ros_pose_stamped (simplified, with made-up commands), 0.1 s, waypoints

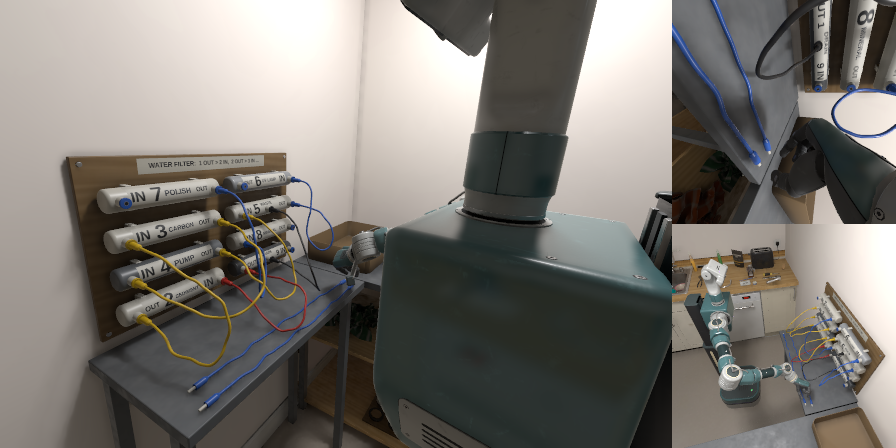R 546 -497 62, 8 -68 -73, 99 15 -3, 11, tips 15 28 125, 15 65 125, 6 43 74, -10 40 66, -21 39 59. Base. Camera 7 312 505, 58 -77 -27, -79 -61 5
pose: {position: {x: 0.5465, y: -0.4975, z: 0.0620}, orientation: {x: 0.601, y: 0.708, z: -0.251, w: 0.271}}
gripper: {position: 0.0114}
thumb: {thumb_x: 0.0151, thumb_y: 0.0279, thumb_z: 0.1247}
index: {index_x: 0.0154, index_y: 0.0653, index_z: 0.1250}
middle: {middle_x: 0.0062, middle_y: 0.0432, middle_z: 0.0743}
ring: {ring_x: -0.0099, ring_y: 0.0401, ring_z: 0.0660}
little: {little_x: -0.0212, little_y: 0.0394, little_z: 0.0592}
base: {forward: 0.0000, left: 0.0000, turn_left: 0.000}

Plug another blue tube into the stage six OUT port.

pose: {position: {x: 0.5471, y: -0.4986, z: 0.0132}, orientation: {x: 0.601, y: 0.709, z: -0.240, w: 0.279}}
gripper: {position: 0.0111}
thumb: {thumb_x: 0.0152, thumb_y: 0.0279, thumb_z: 0.1248}
index: {index_x: 0.0153, index_y: 0.0650, index_z: 0.1249}
middle: {middle_x: 0.0062, middle_y: 0.0433, middle_z: 0.0745}
ring: {ring_x: -0.0099, ring_y: 0.0400, ring_z: 0.0660}
little: {little_x: -0.0209, little_y: 0.0395, little_z: 0.0592}
base: {forward: 0.0004, left: 0.0001, turn_left: 0.000}
